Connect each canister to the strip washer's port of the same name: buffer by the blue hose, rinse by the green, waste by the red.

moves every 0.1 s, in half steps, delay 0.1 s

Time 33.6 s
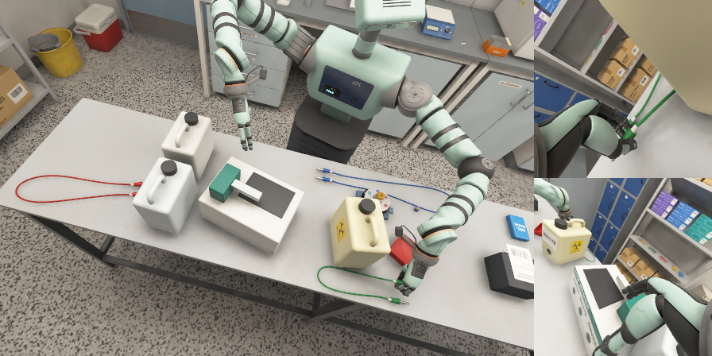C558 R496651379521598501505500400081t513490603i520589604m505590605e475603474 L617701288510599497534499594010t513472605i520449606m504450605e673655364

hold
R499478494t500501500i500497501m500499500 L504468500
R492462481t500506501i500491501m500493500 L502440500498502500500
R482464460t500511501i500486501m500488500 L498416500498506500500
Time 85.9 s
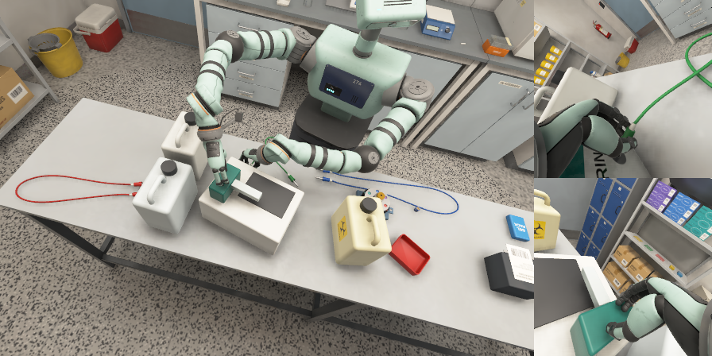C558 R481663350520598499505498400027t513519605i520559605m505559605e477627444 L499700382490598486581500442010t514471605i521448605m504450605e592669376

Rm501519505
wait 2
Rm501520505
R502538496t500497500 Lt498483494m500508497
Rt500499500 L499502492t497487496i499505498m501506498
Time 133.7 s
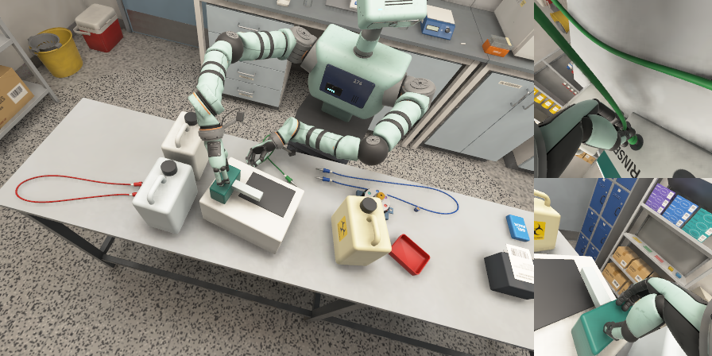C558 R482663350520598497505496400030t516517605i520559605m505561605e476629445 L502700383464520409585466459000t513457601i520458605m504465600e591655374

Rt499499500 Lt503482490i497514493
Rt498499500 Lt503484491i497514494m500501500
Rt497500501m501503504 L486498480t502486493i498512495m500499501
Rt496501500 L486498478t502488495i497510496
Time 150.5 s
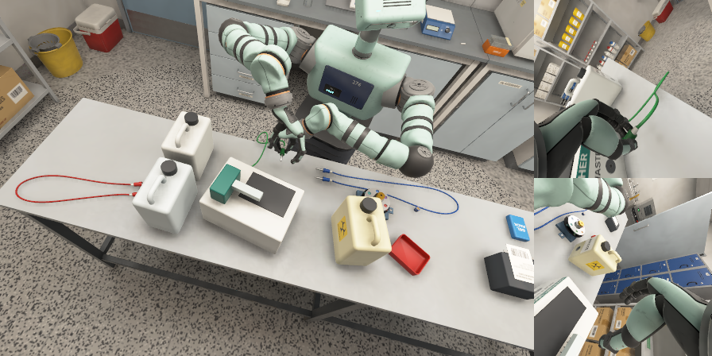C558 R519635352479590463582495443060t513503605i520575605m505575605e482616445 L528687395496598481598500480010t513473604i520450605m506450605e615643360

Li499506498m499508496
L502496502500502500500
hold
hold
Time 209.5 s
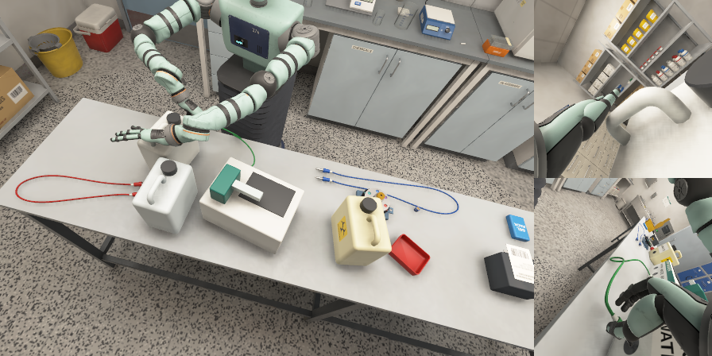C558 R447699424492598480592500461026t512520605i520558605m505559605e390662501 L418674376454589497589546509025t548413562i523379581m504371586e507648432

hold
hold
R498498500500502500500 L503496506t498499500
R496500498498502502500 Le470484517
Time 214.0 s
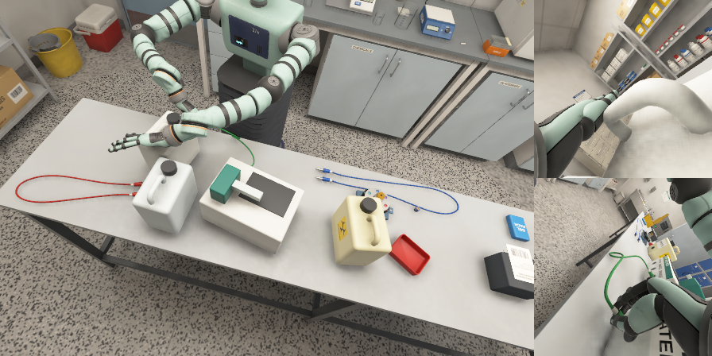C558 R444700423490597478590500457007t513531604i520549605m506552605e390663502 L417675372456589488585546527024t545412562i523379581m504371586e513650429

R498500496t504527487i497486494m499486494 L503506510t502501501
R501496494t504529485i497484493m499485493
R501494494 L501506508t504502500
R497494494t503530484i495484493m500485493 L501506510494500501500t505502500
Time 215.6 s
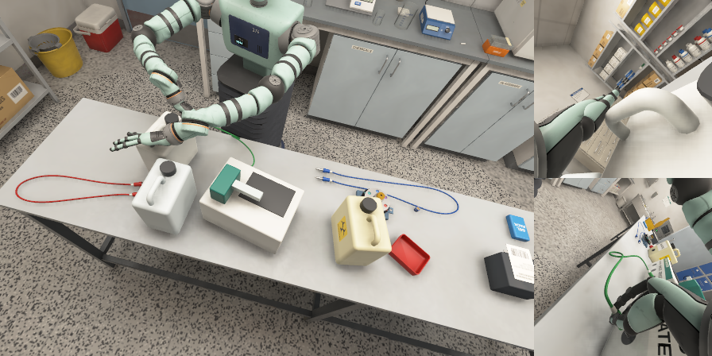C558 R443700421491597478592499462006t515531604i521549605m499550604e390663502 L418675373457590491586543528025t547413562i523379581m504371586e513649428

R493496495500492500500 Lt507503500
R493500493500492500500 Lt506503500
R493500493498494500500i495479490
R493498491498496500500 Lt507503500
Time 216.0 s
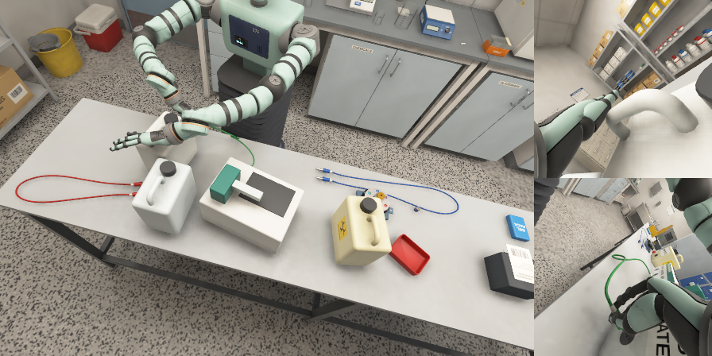C558 R442699420493597477595500469005t517531604i521550606m500549604e391663501 L418675373457590491586543528025t547413562i523379581m504371586e513649428

R493498491 Lt505502500
Rt500534479i495477489m504483491 Lt504502500
R493500493500502502500 Lt501501500
hold
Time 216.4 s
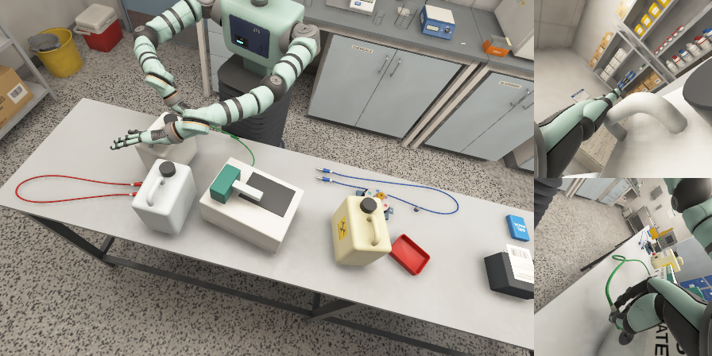C558 R441699420494597477596499471005t517532604i521550606m503550604e392664500 L418675374457590490585544528026t550414562i523379581m504371586e514649428

Rt499533480i494477488m499484491
hold
Lt502501501
hold
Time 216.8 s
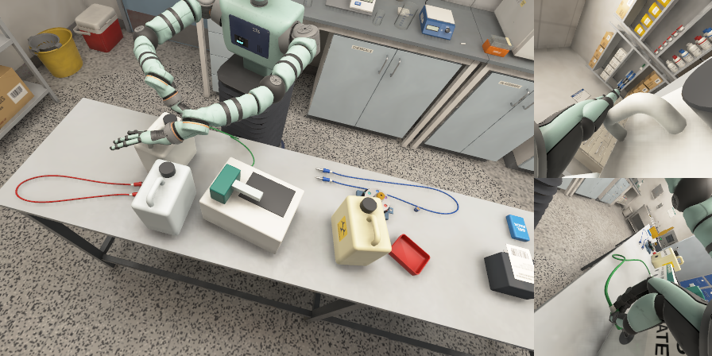C558 R441699420493597477595500470005t516532604i521550606m508551605e392663500 L418675373457590490585544528026t548413562i523379581m504371586e514649428

hold
Rt501532482i496479490 Lt500500501
R498500498t500517493i498489496m498492496 L498512500
R498498498t500499500i501500500m501500500 L498508500
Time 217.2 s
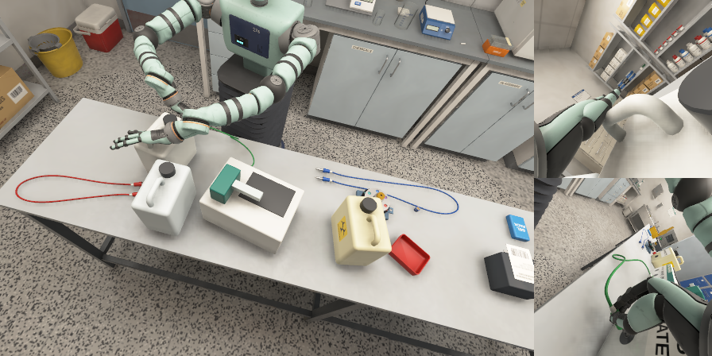C558 R441699420493597477595500470005t515532604i520550606m508551605e392663500 L418675374456589489585545527026t549414563i523379581m504371586e514650428

R498490500i500501500m500501500 L498502498t501500500
R500480504 L498496498t499500500
R506470519m500501500 L500492500
R516466536t500499500i499500500m500501500 L502490502t498499500
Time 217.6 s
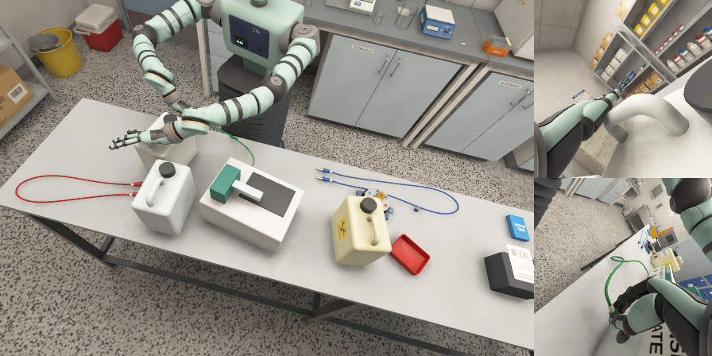C558 R441697420493597477595500470008t516531604i520552606m508552605e391662500 L418674373456589488585545527026t549414563i523379581m504371586e514649428

R524472555t499492501i500506500m500507500 L503490506
R527482563t498486501i500511500m499511500 L503492508t498499499
R517492542t498483501i500514499m498514500 Lt498499500
R506496515m498509500
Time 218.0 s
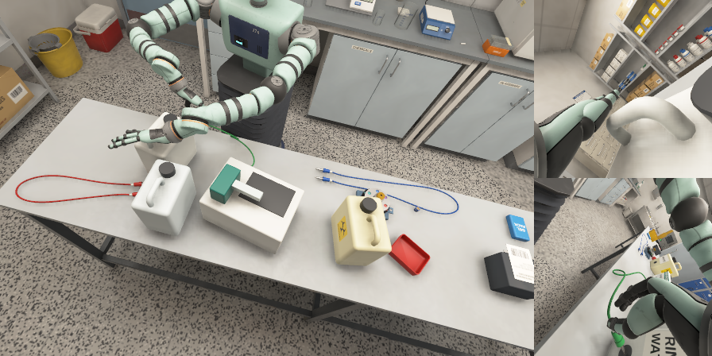C558 R446692431492597476595500470024t514522605i520559606m508560605e386659505 L417673373456589488585546527025t547413562i523379581m504371586e515649427

Rm498504500
Rt499497500
Lt501500500
R502498502
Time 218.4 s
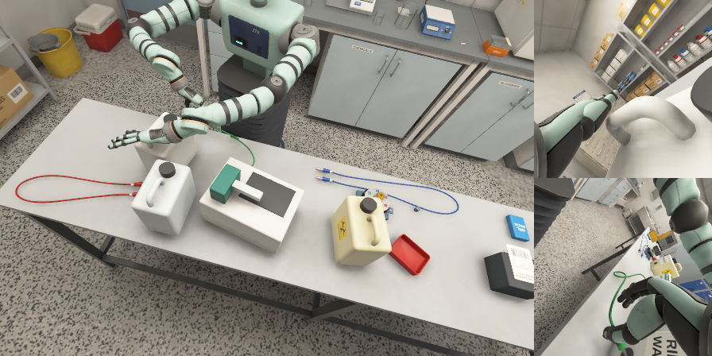C558 R446692432493597477595500470041t513513605i520567605m506566605e386659506 L417673373456589488585546527025t547413563i523379581m504371586e515649427

Rt500499500i500501501
Rt500494500i499507501m499491496 Lt498499500
Rt500486500i496514500m498478483 Lt497499500
Rt500481499i494519498m499473468
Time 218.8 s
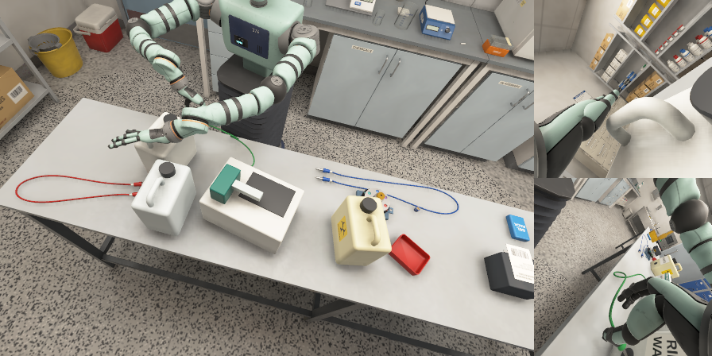C558 R446692432493597477595500470044t513509605i520571606m505561603e386659506 L417673373456589488585546527025t547413563i523379581m504371586e515649427

Rt500483498i494515497m501481464 Lt499500500
Rt500489498i496509498m501491475 Lt501500500
hold
Rm500499496 Lt501500500
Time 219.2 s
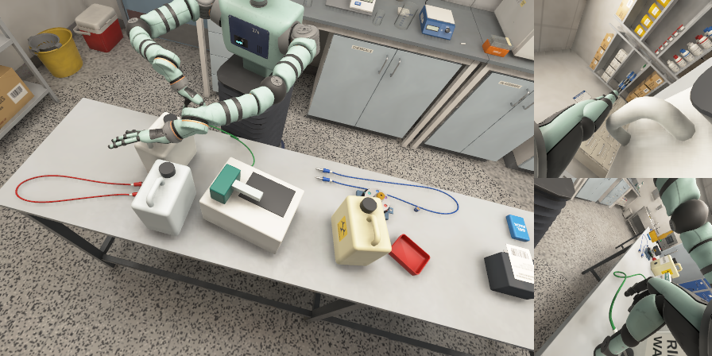C558 R446692432493597477595500470060t512491603i513589604m505537565e386659506 L417673373456589488585546527025t546412563i523379581m504371586e515649427

Rm500500498
Lt501500500 B504500500
B515500500
Lt501500500 B526500500
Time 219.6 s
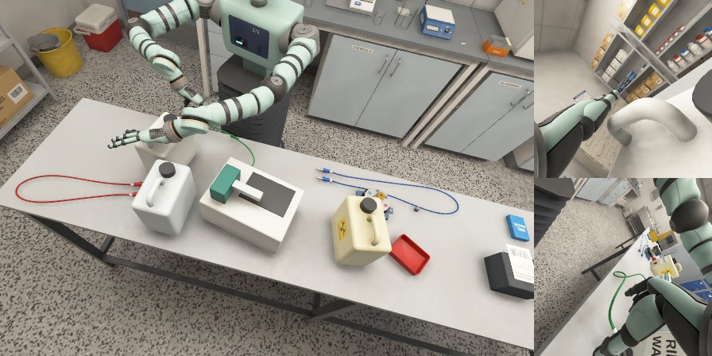C558 R446692431492597476595500470061t513490603i513589604m505536563e385659505 L417672373456589487585546527025t547413563i523379581m504371586e515649427

B530500500
B525500500
Lt499500500 B514500500
hold
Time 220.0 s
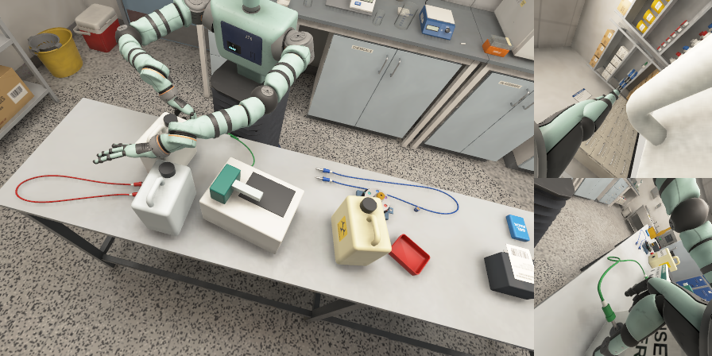C558 R439693418493597478595500470061t513490603i513589604m505536563e380659495 L410675360456589489585545527025t547413563i523379581m504371586e509649417

hold
hold
hold
hold
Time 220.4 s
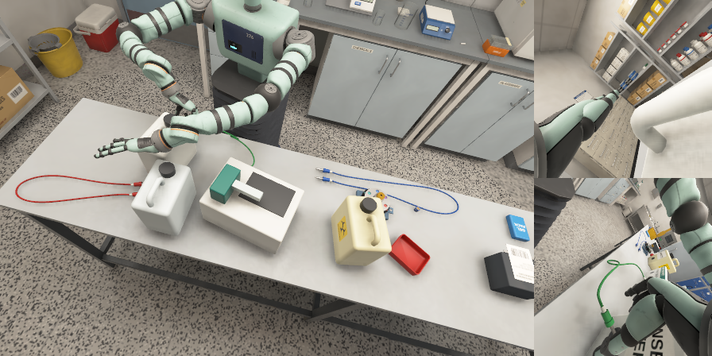C558 R441691422492597476595500470061t513490603i513589604m505536563e379659495 L412672363456589487585546526025t546413562i523379581m504371586e510648416

hold
hold
hold
hold
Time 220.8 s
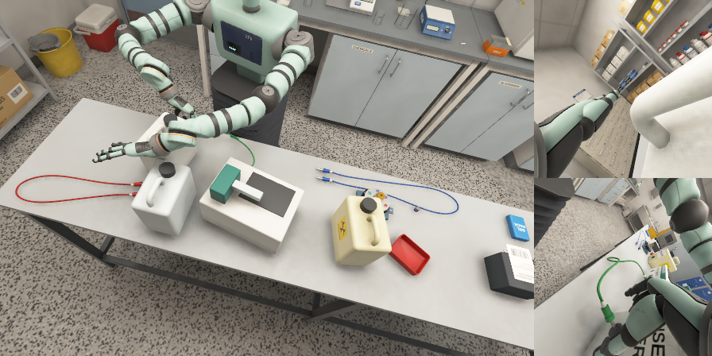C558 R440692420493597477595500470061t513490603i513589604m505536563e379659495 L411674361456589488585545527025t546413562i523379581m504371586e509649416

R505500507496502502500t500507502i500498501 L507498513500504500500
R507506507490506503500t500513501i500492501 L504504515500510500500
R511510509485508506500t500516501i500489501 L506506519500514500500
R513512514483510508500i500489501 L507506523500514500500
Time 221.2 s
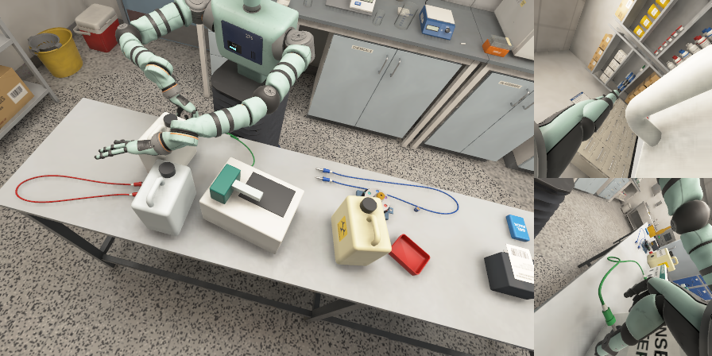C558 R441693421490595472594500467049t513498605i513584605m505536563e379660496 L412674363456589490586546522025t546413562i523379581m504371586e509650416

R513512514485510506500t500510500i500488500 L507504523500512500500
R513512514487508505500t500512500i500487500 L508504521500510500500
R509512509490504503500t500513500i500488500 L508508517500506500500
R506512505494502501500t500511500i500488500 L507510513
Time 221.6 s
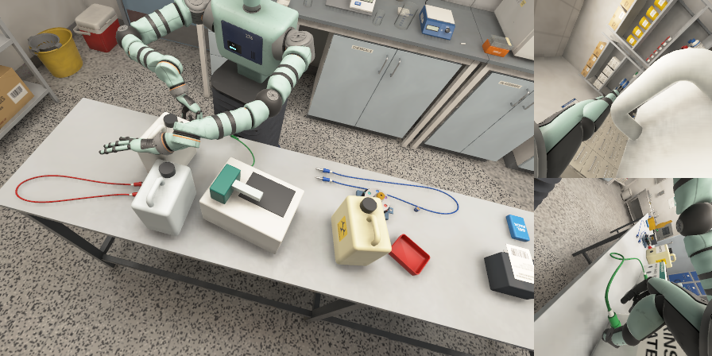C558 R443696423484591463592500461027t513512605i513568605m505536563e378663498 L413676368455589494588546515025t546413562i523379581m504371586e512652415

R504510502t500508500i500489500 L505506509
R502508502t500501499i500495499 L503502506
R500506502t501513496i502485496m500500498
R502502502t500501500i500499500m500501500
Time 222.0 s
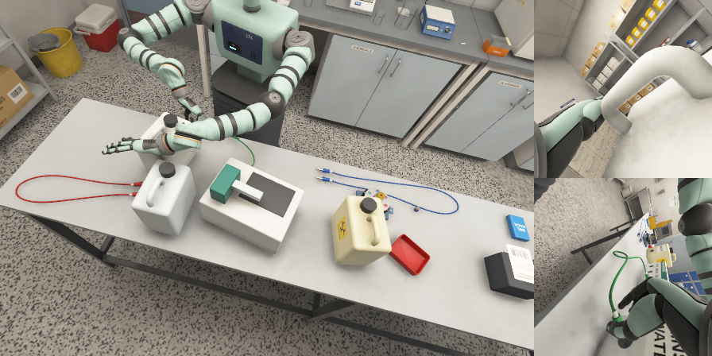C558 R443699423483591461592500460013t513521604i513557605m505536562e378665499 L413678369455589494588545515025t546413562i523379581m504371586e514654414

R502500504t501511498i501490498m500500499
Rt502519493i503482493m500500498
Rt503527487i504474487 Lt500499500
Rt499491502i498511503m500500502
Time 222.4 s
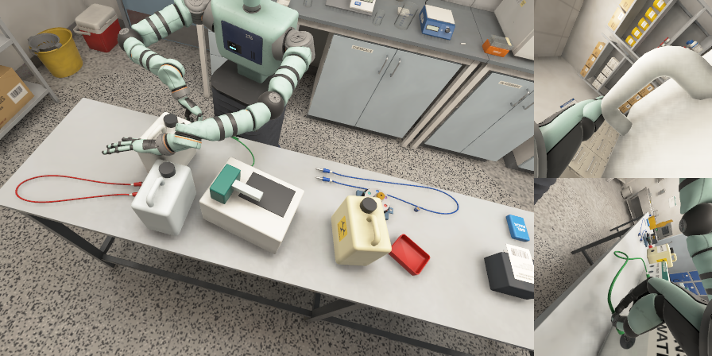C558 R443700424483591461592500460000t514535601i517543601m505537560e378666499 L413678369455589494588545515025t546413562i523379581m504371586e513654414

Ri497513504
Rt500487504i498513504m500500502 Lt501500500
Rt500493502i498505501 Lt500501500
Lt500500501
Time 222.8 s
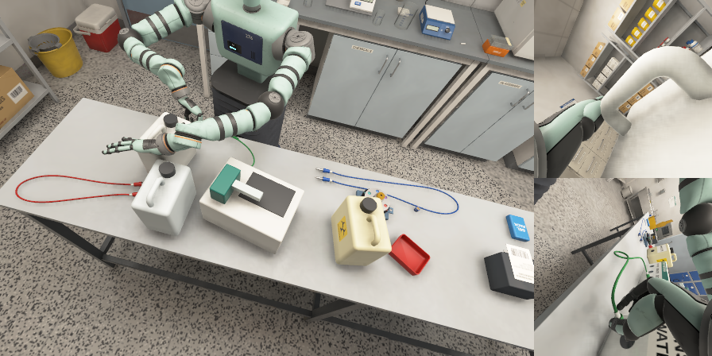C558 R443700424483591461592500460009t512525604i514555605m505537562e378666499 L413678369455589494588545515025t547413562i523379581m504371586e513654414

hold
L502496502t499499500
hold
Lt501500500
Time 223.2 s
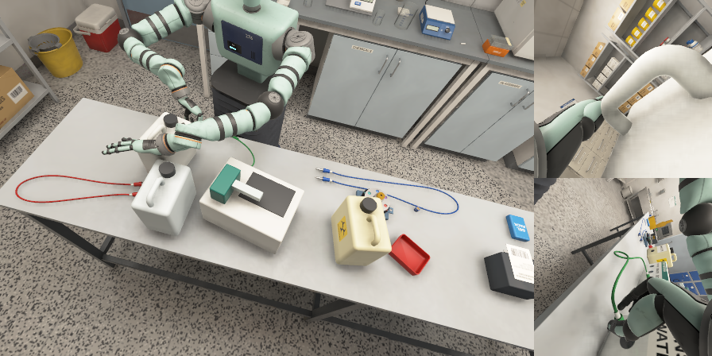C558 R443700424483591461592500460011t513523604i513556605m505537562e378666499 L413678368455589494588546515025t547413563i523379581m504371586e513654415

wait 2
R502500500t500503499i500497499
R500502498t501511497i501490497m500500498 Lt499499500
Rt500505500i500496500m500500501
Rt500502501i500499501m500500501
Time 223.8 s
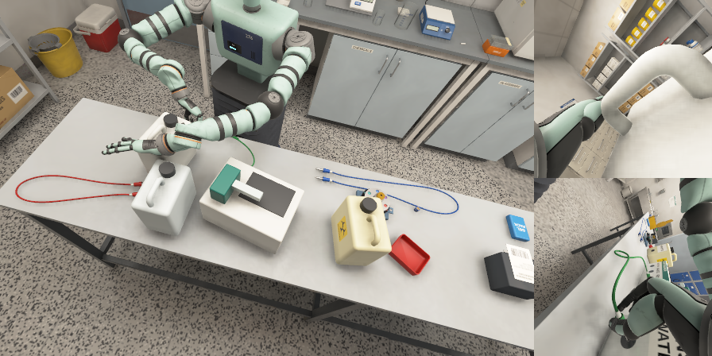C558 R443700423483591461592500460002t513528603i513550604m505537561e378666499 L413678368455589494588546515025t547413563i523379581m504371586e513654415

Ri499504502m500500501
Rt500502501i500504501
Rt500504500i500503500
Rt500505500
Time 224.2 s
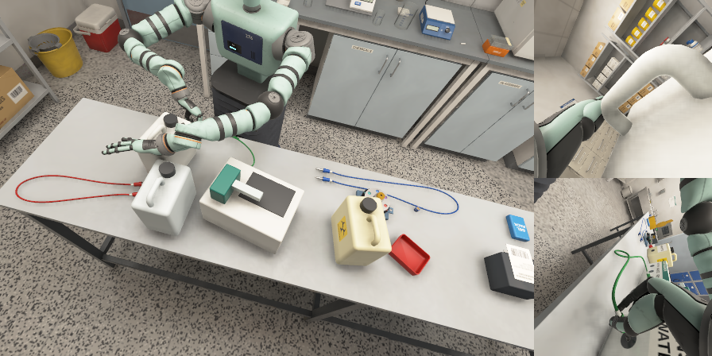C558 R443700423483591461592500460003t513529605i513554606m505536563e378666499 L413678368455589494588546515025t547413563i523379581m504371586e513654415

Rt500505500
Rt500504500
Rt500506498i500493499
Rt502517492i503481493m500500498
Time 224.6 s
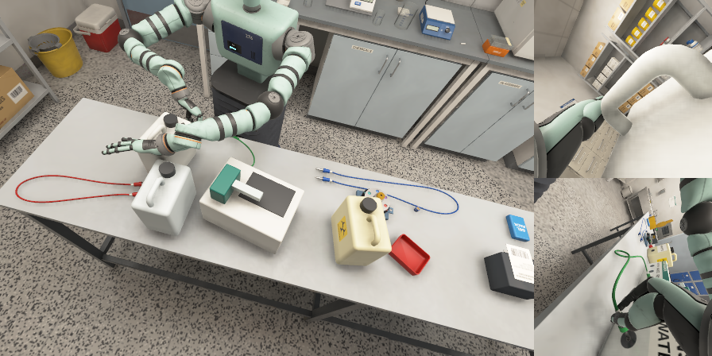C558 R443700423483591461592500460000t513534605i513554605m505536563e378666499 L413678368455589494588546515025t547413563i523379581m504371586e513654415

Rt502521489i504477490m500500497
Rt501514494i502485494
Rt501512495i502487495m500500497
hold
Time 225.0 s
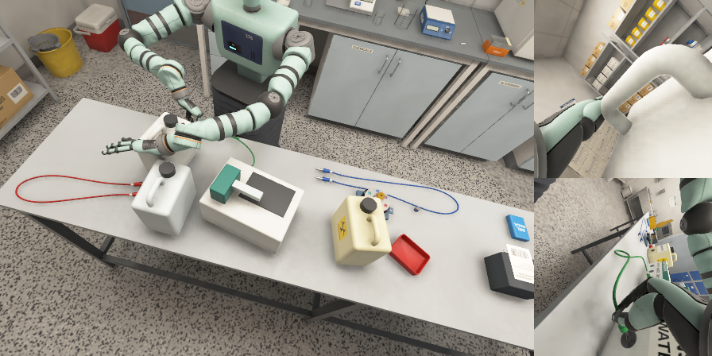C558 R443700423483591461592500460000t513536604i513551605m505537560e378666499 L413678368455589494588546515025t547413563i523379581m504371586e513654415

Rm500500497
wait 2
R498496504m500500497 L503496506
R493494505 L505496509
R493494505 L505496511
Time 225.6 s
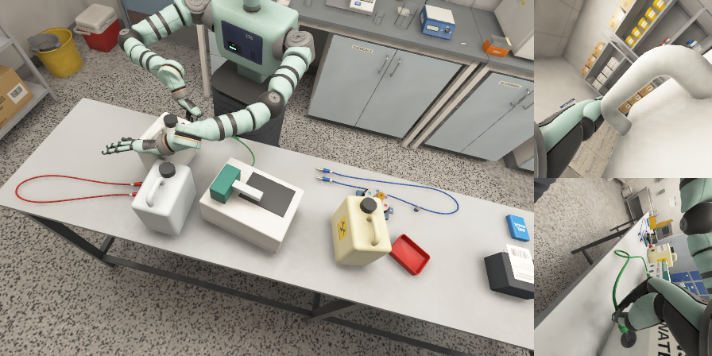C558 R443700423483591461592500460000t513536604i513551605m505537556e378666500 L413678369455589494588545515025t547413563i523379581m504371586e513654414

R496496504m500501498
R498494502 L503498510
R498492500 L505498511498500502500
R500496498 Lt503501500
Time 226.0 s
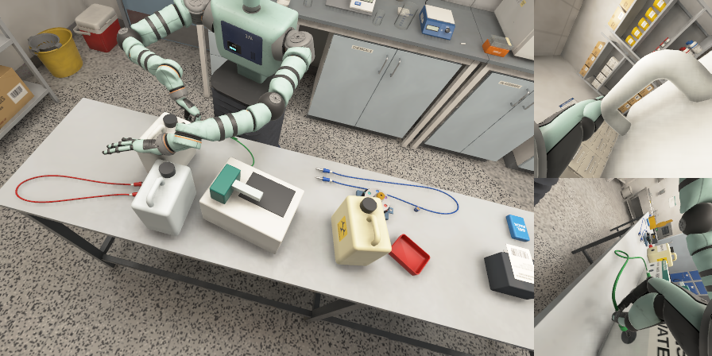C558 R441700423483591461592500460000t513536604i513551605m505538553e377666500 L413678369455589495588545515024t545412563i523379581m504371586e514653414

R500498496t501516493i502483494
R498498496t502519491i503480492
R497498494t502522489i504477490 L503500510
R495498491t502525487i504475488
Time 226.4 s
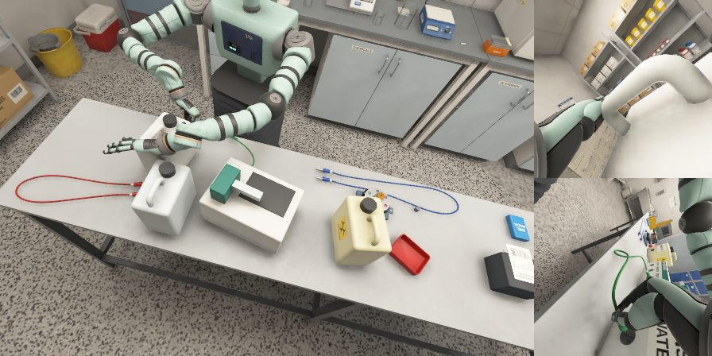C558 R441700422484591461592500460000t514536604i514551605m505538553e377666500 L414678369456590497588544515024t545412563i523379581m504371586e514653414

R495496493t501527484i502472485 Lt504501500
Rt501528483i503471484
hold
Lt504502500
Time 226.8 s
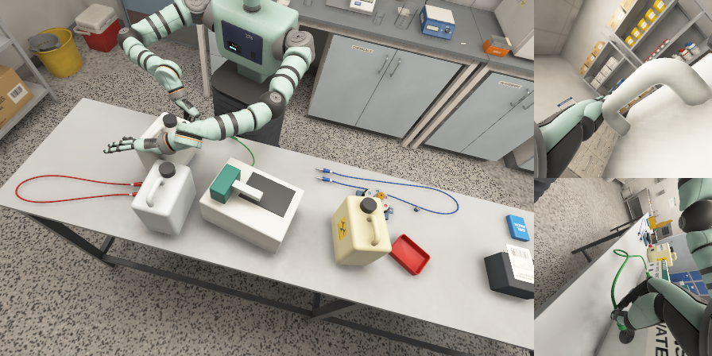C558 R441700422484591461592500461000t516537603i515551605m505538553e377666500 L414677370456590497588544515024t545412563i523379581m504371586e514653414

hold
R495498493498500502500 Lt507503499
R494496497498490502500 L499504508t508503499
R494496501498476500500 Lt509503499
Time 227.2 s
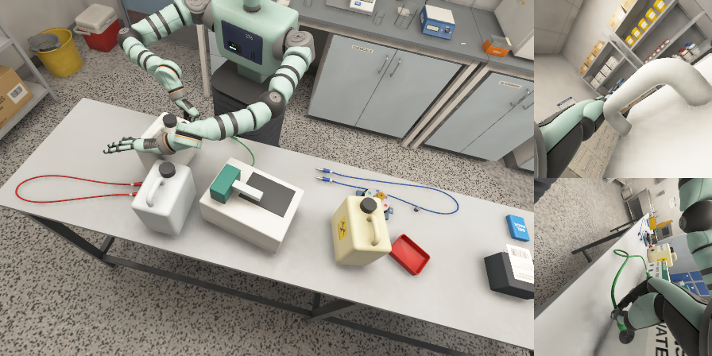C558 R441700422484591461592500461000t516537603i515551605m505538553e377666500 L414677370456590498589544515024t543412563i523379581m504371586e514653414

R492498501500472500500
R492498499500474500500 Lt507503500
R492496497498478502500 Lt505502500
R493498495498482502500
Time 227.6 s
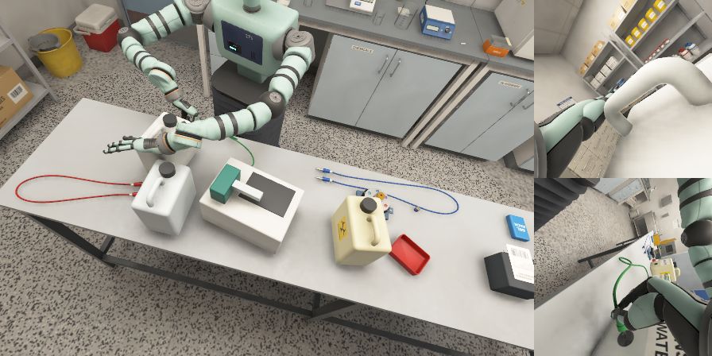C558 R440700422492591459598500480000t517538603i514551605m505538553e377666500 L414677370456590498589544515025t547413562i523379581m504371586e514653414

R493498493500490500500
R495498491
R497496494
R497496494 Lt502501500
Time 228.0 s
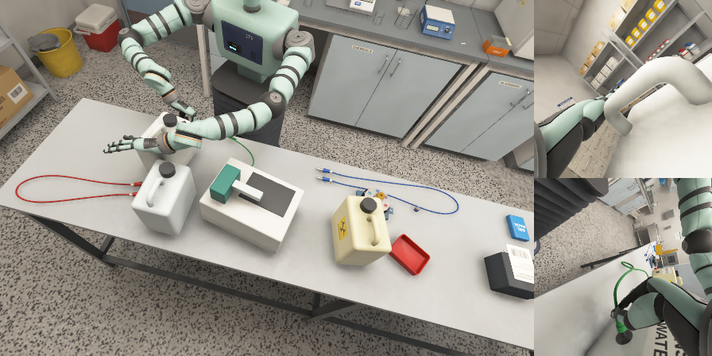C558 R440700421495591458599500489000t518538603i514551605m505538553e378666500 L414677370456590497588544515026t549413562i523379581m504371586e514653414

hold
Lt501501501
hold
hold
R495498491498496500500t501531479i507465478 L499506506t502501500
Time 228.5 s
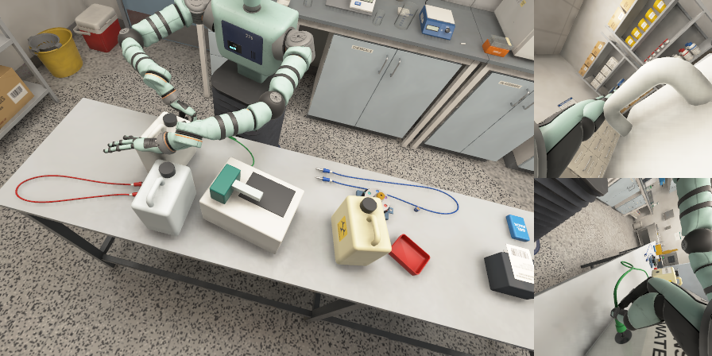C558 R440700421495591458599500489000t518538603i514551605m505538553e378666499 L414677370456590497588544515025t547413563i523379581m504371586e514653414

R493498487498492500500t501532478i507464477 L501508506
R491498487500492502500 L501510506
R491496487498494502500 L501512508
R492496485498496502500t499531478i507465477 L501514508
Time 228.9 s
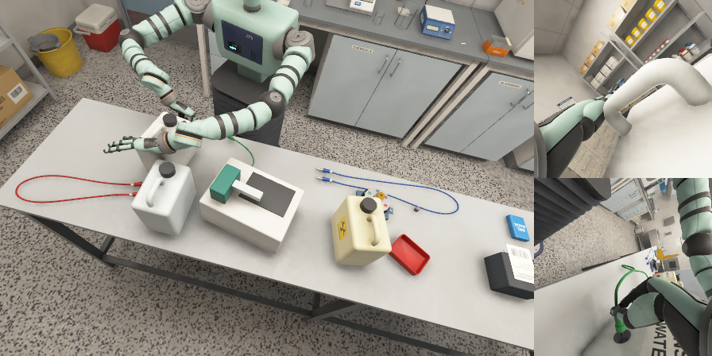C558 R439700420498591458600500495000t520540602i514551605m505538553e379666498 L414677370456590498589544516024t544412563i523379581m504371586e514653414

R490498483498496502500
R490500481 L499516508t507502499
R490500479 L499516508t508503499
R490498479 L499516508t510503499
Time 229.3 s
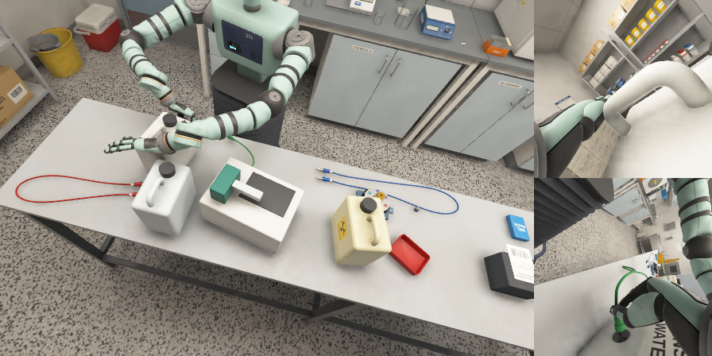C558 R439700419500591458600500499000t522541602i515551605m505538553e379667497 L414677370457590500589543516023t542411563i523379581m504371586e513653414

R488498479
Lt512504500
R495498487500504500500 Lt510504500
Lt509504500
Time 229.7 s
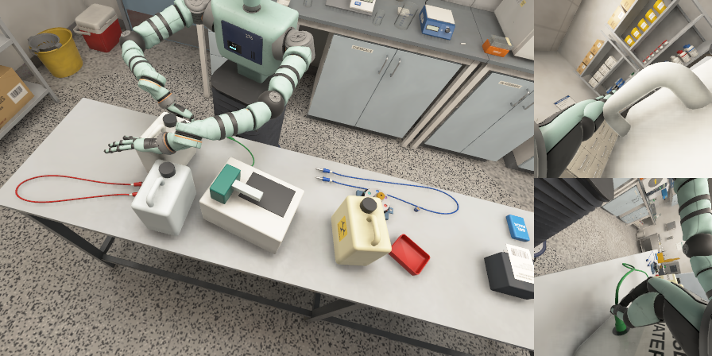C558 R438700417499591458600500499000t521541602i514552605m505538553e380667497 L414678371457590500589542516024t546412562i523379581m504371586e513653414

Lt506503500
R497496494t498529480
R498496500t497527481i506465479 L500512502t508504500
R500496504t497526483i506466481 L498506500
R503496508t497525483i506467481 L496500496
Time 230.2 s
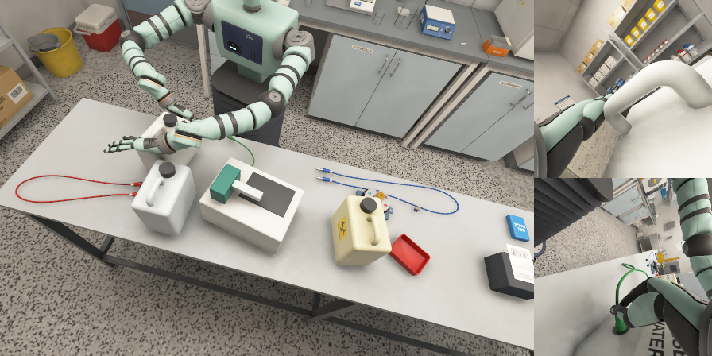C558 R438700418499591458600500498000t521541602i514552605m505538553e380667497 L414678370457590499589542516025t547413562i523379581m504371586e514653414

R505496513t497525484i506467482 L494492495t507504500
R506496515i507468482 L496482496t502501501
R508496519 L500472498t498499500
L502478502t495497500
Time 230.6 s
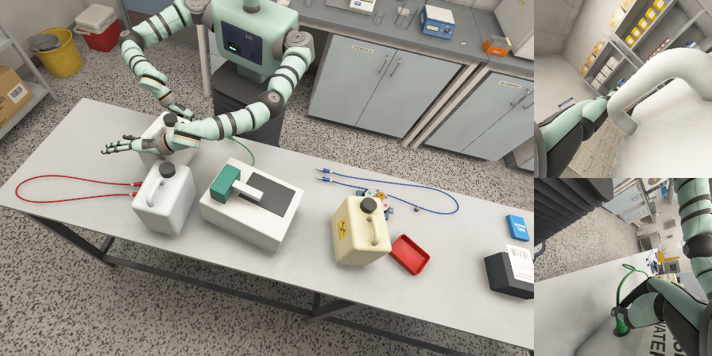C558 R439700419499591458600500497000t518540602i513552605m505538553e379667498 L413676368456589496588545515029t555417562i523379581m504371586e513653415

Lt494497500
Rt502525484i507469483 Lt494497500
hold
hold
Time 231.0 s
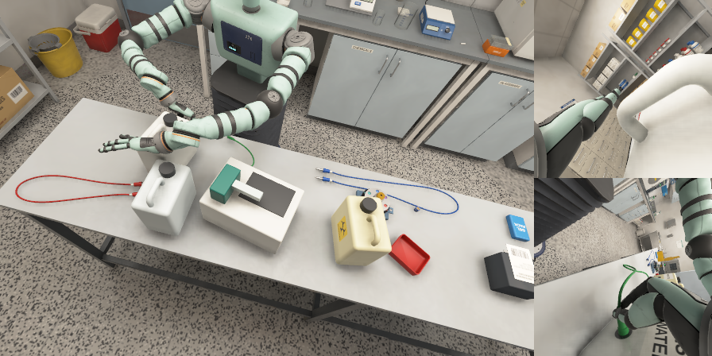C558 R439700420498591458600500496000t515540603i513552605m505538553e378667499 L412674368455589495588546515026t549414562i523379581m504371586e513652415

hold
L505494509t501500500
L505492511
hold
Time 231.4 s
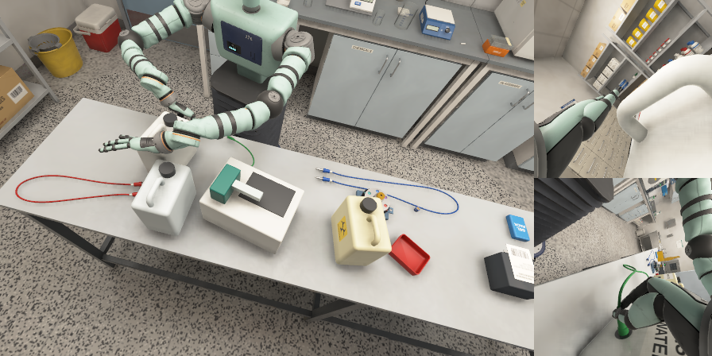C558 R439700420498591458600500496000t515540603i513552605m505538553e378667499 L412674368455589494588546515025t548413562i523379581m504371586e513652414

L505494509
Lt499500500
hold
R502496504500500500500
